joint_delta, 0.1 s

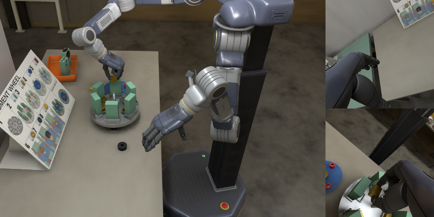R joints 10 80 -93 59 108 -106 -125, 446 -69 182, 6 -8 -99, -100 3 -6, 10, tips 15 29 124, 16 62 126, 7 45 63, -10 43 56, -22 42 51. L joints 75 32 -21 120 46 -116 -22, 341 420 274, 0 0 -100, -100 0 0, 96, tips 15 12 123, 21 -106 124, 4 -106 125, -13 -107 122, -28 -104 102. Torso joints 661. Base. Camera 527 1099 987, -19 -74 -64, -98 22 4

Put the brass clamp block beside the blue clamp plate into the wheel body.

R501494499498494507501490t502517495i502483494m500500500r500499500l501499500 L500500500499500500500500 B500500500
